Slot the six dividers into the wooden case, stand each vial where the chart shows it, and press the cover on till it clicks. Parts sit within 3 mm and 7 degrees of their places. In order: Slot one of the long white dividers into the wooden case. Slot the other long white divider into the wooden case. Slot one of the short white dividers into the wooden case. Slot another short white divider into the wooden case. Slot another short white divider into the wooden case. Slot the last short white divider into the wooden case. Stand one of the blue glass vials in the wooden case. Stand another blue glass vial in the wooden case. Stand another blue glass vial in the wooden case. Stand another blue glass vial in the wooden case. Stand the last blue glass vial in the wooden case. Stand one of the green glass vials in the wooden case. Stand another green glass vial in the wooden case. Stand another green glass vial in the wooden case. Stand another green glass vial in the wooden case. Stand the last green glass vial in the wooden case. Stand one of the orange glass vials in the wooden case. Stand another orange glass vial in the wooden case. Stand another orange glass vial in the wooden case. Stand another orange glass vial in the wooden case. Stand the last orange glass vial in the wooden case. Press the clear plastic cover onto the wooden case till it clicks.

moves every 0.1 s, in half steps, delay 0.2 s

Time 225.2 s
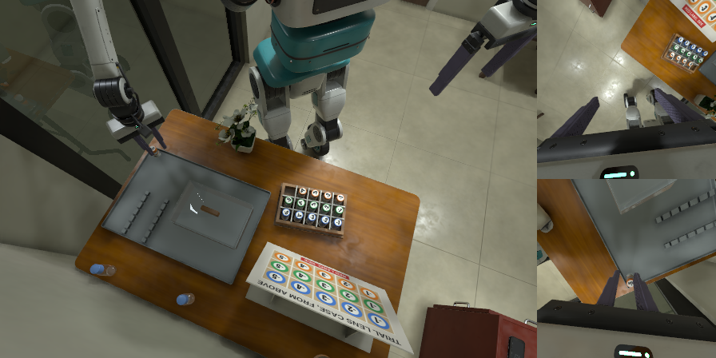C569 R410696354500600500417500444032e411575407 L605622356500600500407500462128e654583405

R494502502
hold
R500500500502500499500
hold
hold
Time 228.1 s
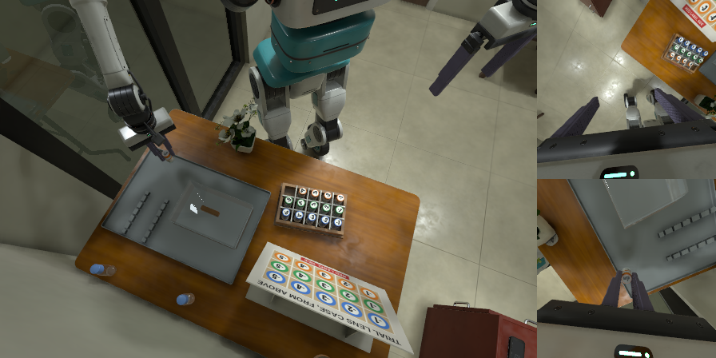C569 R423695346500600500417500444022e410578402 L605622356500600500407500462128e653583405

R595486460
R594486463
R596486464
R597488466
R598486468
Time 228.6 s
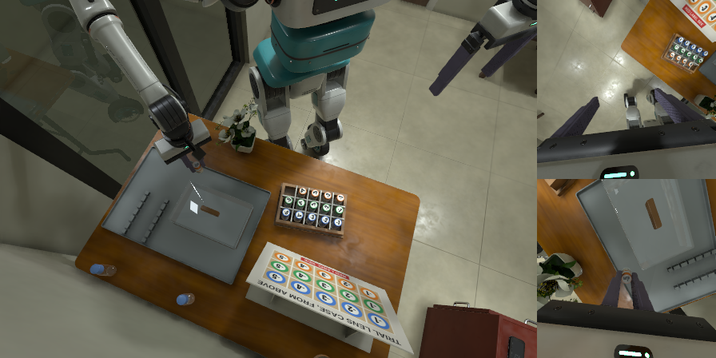C569 R452690334500600500417500444022e409590386 L605622356500600500407500462128e653583405

R597486470
R597486473
R598486475
R599486479
R600486481e564562425
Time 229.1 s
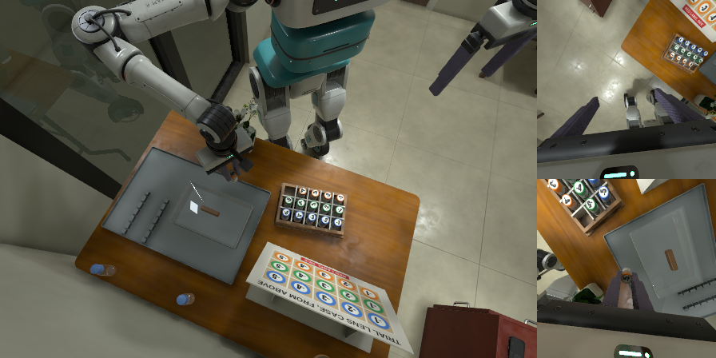C569 R479686326500600500417500444022e417611367 L605622356500600500407500462128e653583405

R601490483e571552428
R601494485
R594504490
R586514492
R565520497
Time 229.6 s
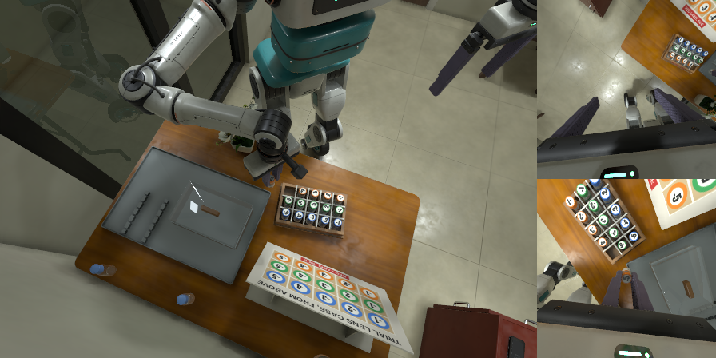C569 R504684322500600500417500444022e433624351 L605622356500600500407500462128e653583405

R540516498
R519510499
R506502501500500497500
R501500502
R500500500
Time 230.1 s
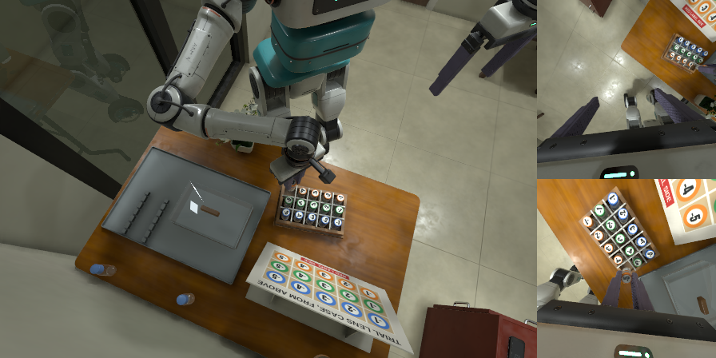C569 R517688321500600500417500444022e446630343 L605622356500600500407500462128e653583405

R500504500
R500520500
R500538500498498501500
R500548500
R500552500500500500500
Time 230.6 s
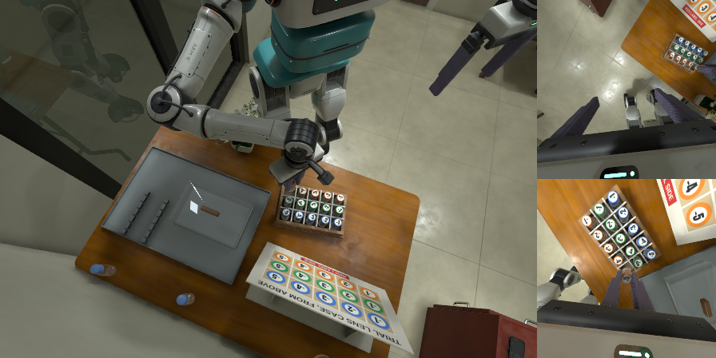C569 R517692321501600500417500444022e446632344 L605622356500600500407500462128e653583405

R499542498
R500528500
R500514500
hold
hold
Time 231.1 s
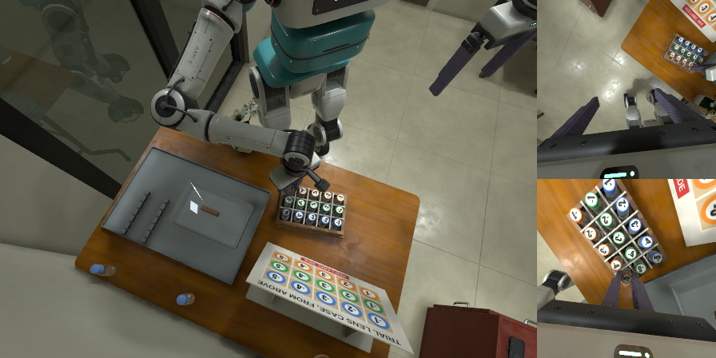C569 R517702321501600500417500444022e446635346 L605622356500600500407500462128e653583405

hold
R498500501500500500514
R498500501500500500510
R500500500
hold
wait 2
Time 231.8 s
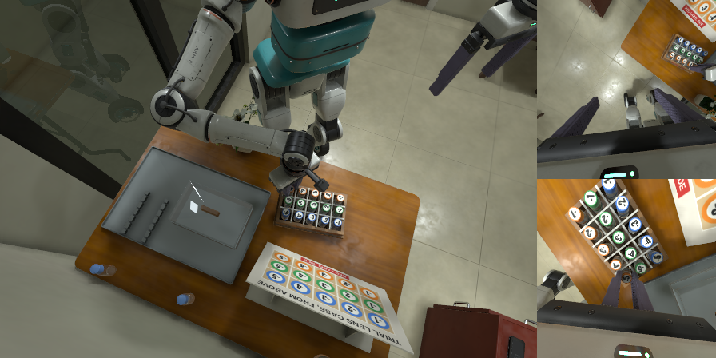C569 R517702321501600500417500444026e445635346 L605622356500600500407500462128e653583405

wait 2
R500478500
R497456500
R484438495500494500500
R465432489501486502500
R439450481501478502500
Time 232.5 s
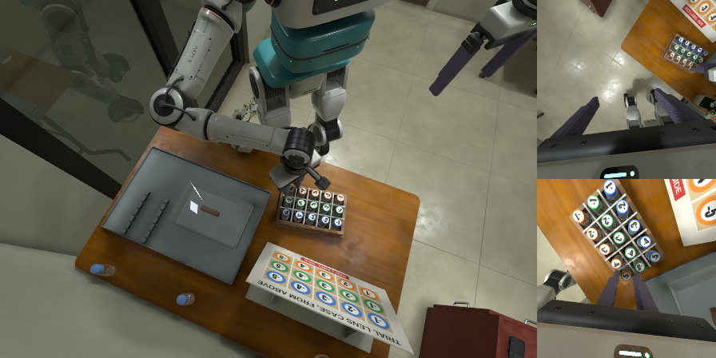C569 R516695321501600500418500443032e444632345 L605622356500600500407500462128e653583405

R415474473500474500500
R403490470500472500500
R403496470502472499500
R403500470503472500500
R403500470500472500500
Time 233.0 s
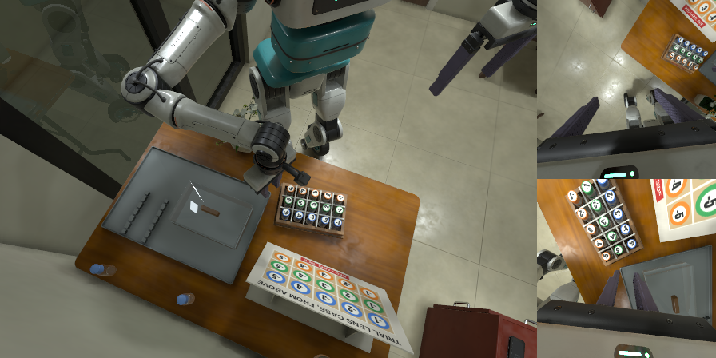C569 R495686314500600500433500426032e429621353 L605622356500600500407500462128e653583405

R403500470498472501500
R403500470498472501500
R409502470500474500500
R417506474500478500500
R444516481500486500500
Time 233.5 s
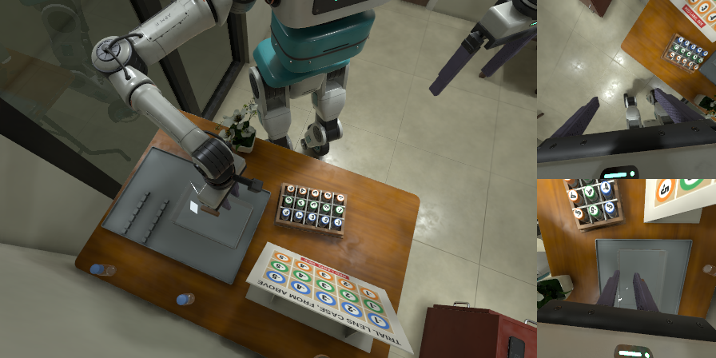C569 R469686306501600500454501411032e419613363 L605622356500600500407500462128e653583405

R470522490
R489516498500498503500
R497506500
hold
R500500500500500500500
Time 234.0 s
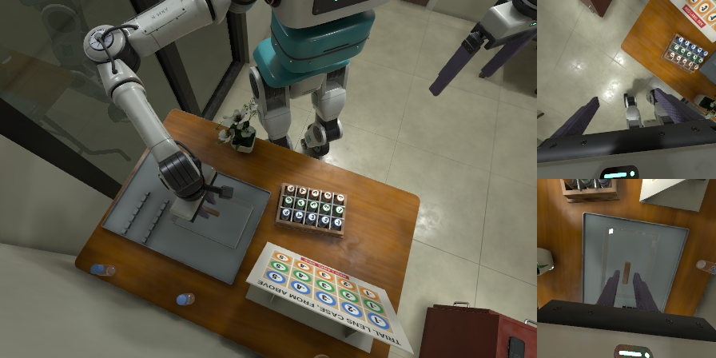C569 R458690302500600501463501407032e418612365 L605622356500600500407500462128e653583405

hold
R500502500
R501516502
R501532502
R501536502
R502530499
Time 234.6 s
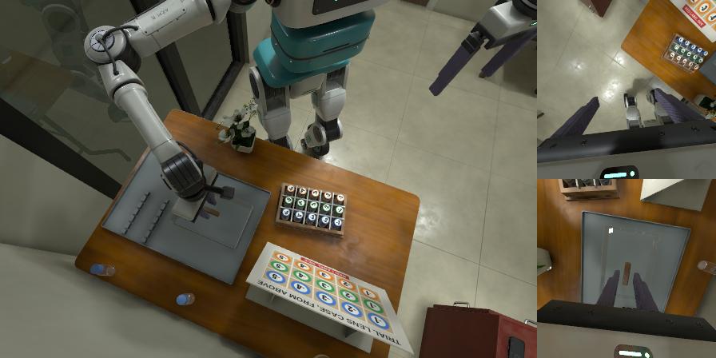C569 R458693302500600501463501407032e418613364 L605622356500600500407500462128e653583405

R502516499
hold
R498500501
hold
hold
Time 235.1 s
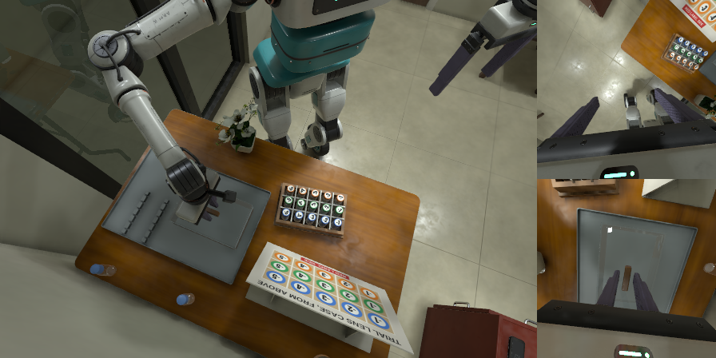C569 R458697302500600501463501407032e419614364 L605622356500600500407500462128e653583405

hold
R500500500500500500468
hold
hold
hold
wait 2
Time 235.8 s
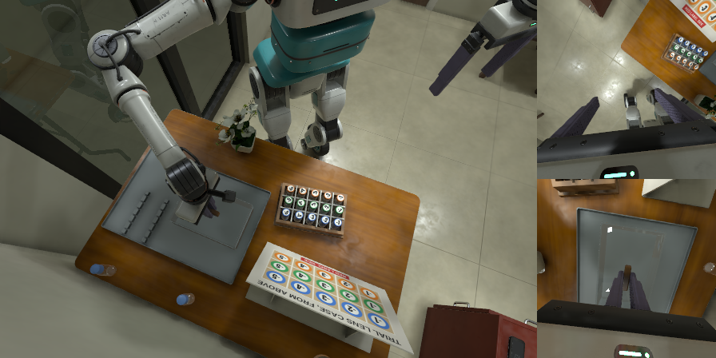C569 R458697302500600501463501407013e419614364 L605622356500600500407500462128e653583405

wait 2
R504482502
R515462507
R539448516500498500500
R563444525500496500500
R576446529500494500500
R582450527500492500500
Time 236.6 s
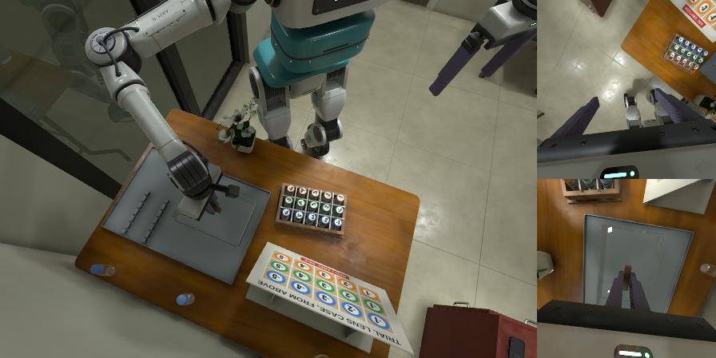C569 R462690304500600500463500407013e418613364 L605622356500600500407500462128e653583405

R591462525502492499500e532518462
R595472522502492499500e541524455
R598480515502492499500e552528449
R600486511500492500500e561526445
R601490505500492500500e573528444
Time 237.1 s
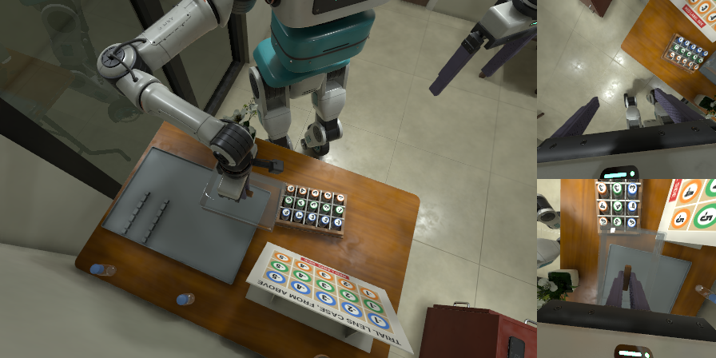C569 R486679311500600500470500405013e426617356 L605622356500600500407500462128e653583405

R600490498500492497500e578526448
R601492493500494497500
R599498489499494498500e586504454
R594508486499492498500e580494461
R583516481499494498500e575498470
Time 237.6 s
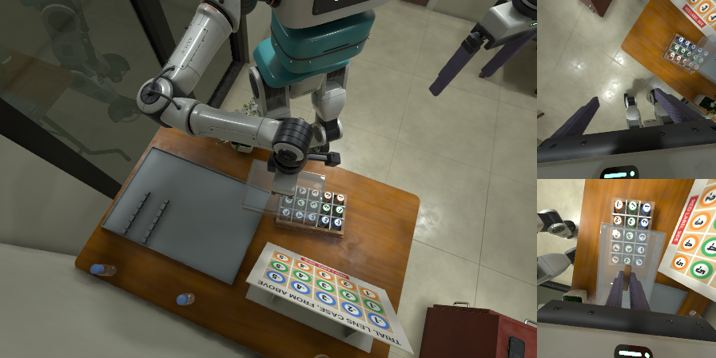C569 R516676312500600501477501403013e451624338 L605622356500600500407500462128e653583405

R560518483499496498500
R537514490
R519508496
hold
hold
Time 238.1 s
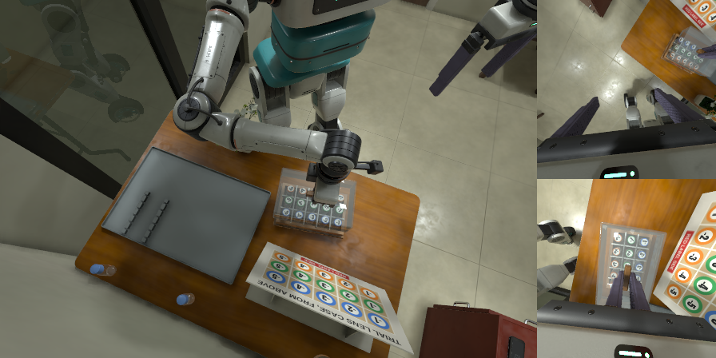C569 R534680308500600501481501402013e464625334 L605622356500600500407500462128e653583405

hold
hold
R499516498
R499532498
R497538500
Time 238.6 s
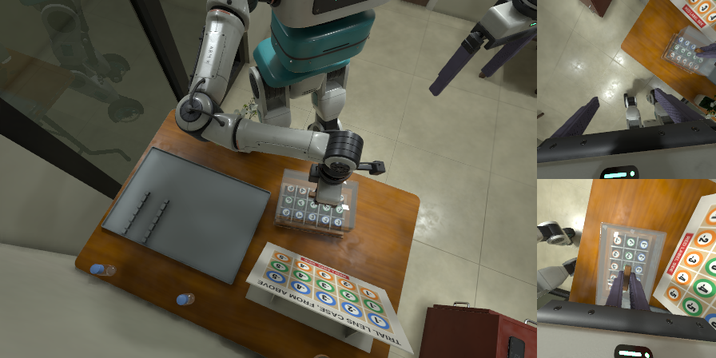C569 R534680308501600500481501402013e464625334 L605622356500600500407500462128e653583405

R500536500498500501500
R500528500
R500518500
R500514500
R500514500
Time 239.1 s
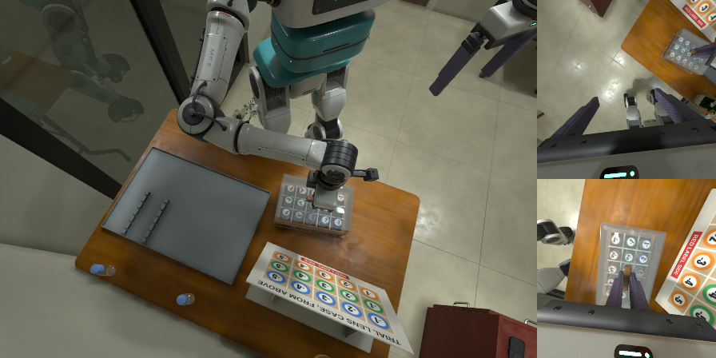C569 R534689308500600500481500402013e464629335 L605622356500600500407500462128e653583405

hold
hold
hold
hold
R500506500
R500514500
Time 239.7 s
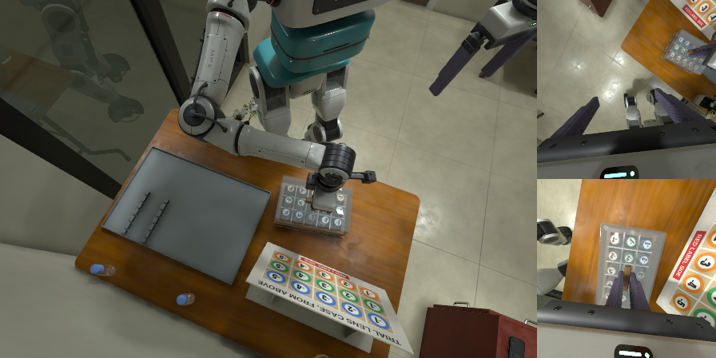C569 R534692308500600500481500402013e464629335 L605622356500600500407500462128e653583405

R500516500
R500514500
R500514500
R500514500
hold
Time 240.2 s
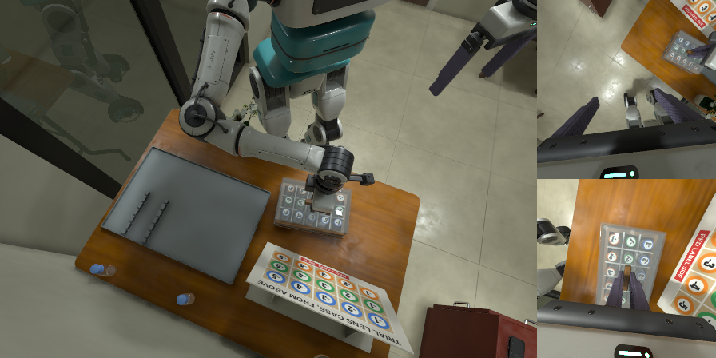C569 R534695308500600500481500402013e464631336 L605622356500600500407500462128e653583405

hold
hold
R500504500
R500498500
R500496500
hold
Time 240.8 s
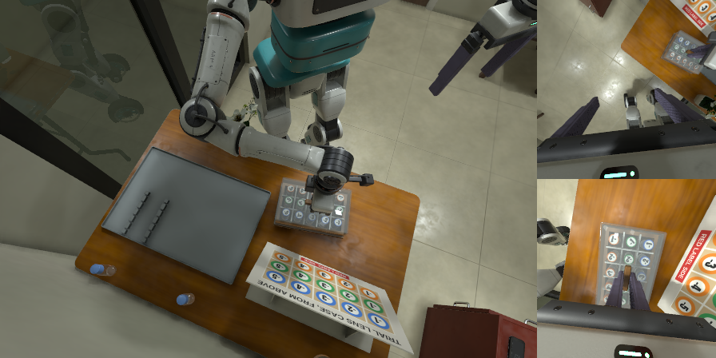C569 R534696308500600500481500402013e464631336 L605622356500600500407500462128e653583405

hold
R500498500500500500527
hold
hold
hold
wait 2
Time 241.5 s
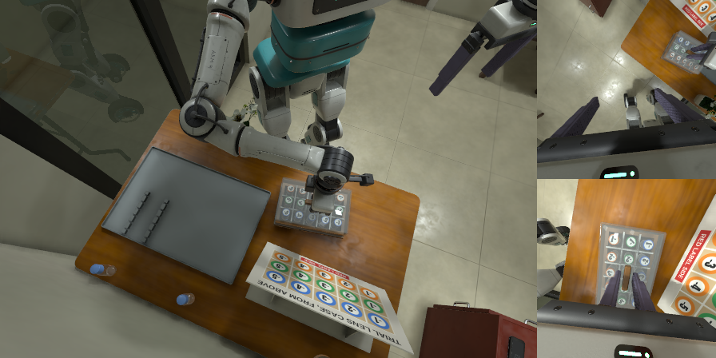C569 R534695308500600500481500402040e464631336 L605622356500600500407500462128e653583405

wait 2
R498480501
R498456501
R501436502
R500426503
R494414512
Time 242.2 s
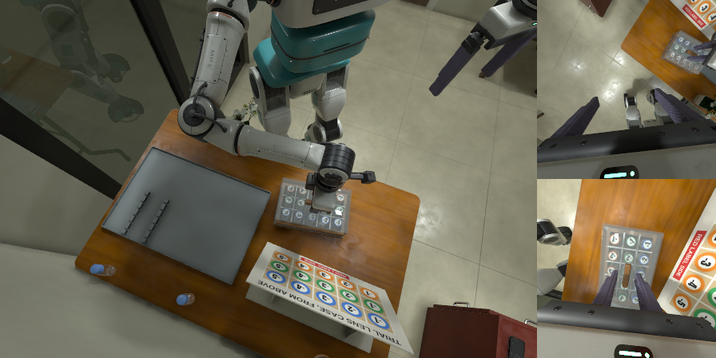C569 R533689308500600500481500402040e464627335 L605622356500600500407500462128e653583405

R488406521e483444490
R481416539e472430493
R472436553e460440502
R474466549e463460507
R480488537e473478507
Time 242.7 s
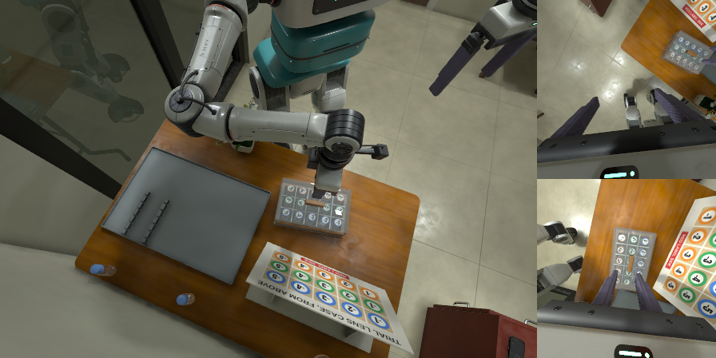C569 R531667313500600499481500402040e460616333 L605622356500600500407500462128e653583405

R490498520
R498500507
hold
hold
hold
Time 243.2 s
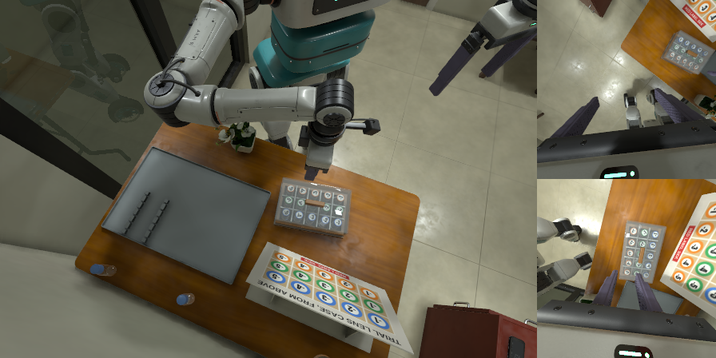C569 R527663321500600500481500402040e454610334 L605622356500600500407500462128e653583405

hold
hold
hold
hold
hold
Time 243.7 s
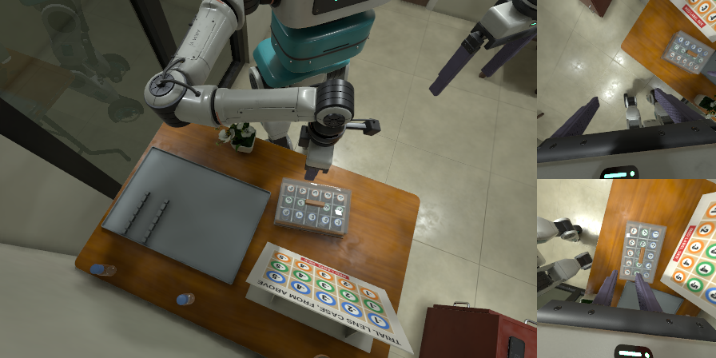C569 R527663321500600500481500402040e454610334 L605622356500600500407500462128e653583405

hold
hold
hold
hold
hold
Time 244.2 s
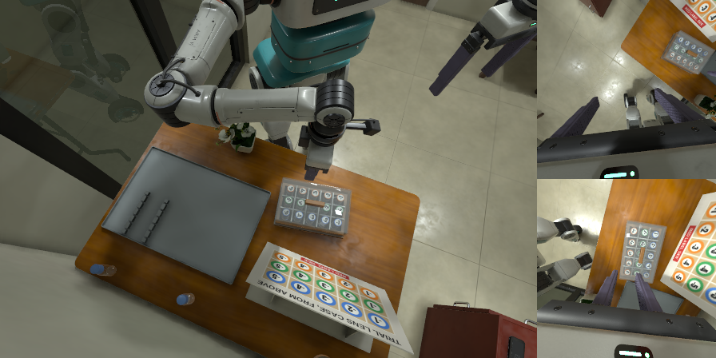C569 R527663321500600500481500402040e454610334 L605622356500600500407500462128e653583405

done
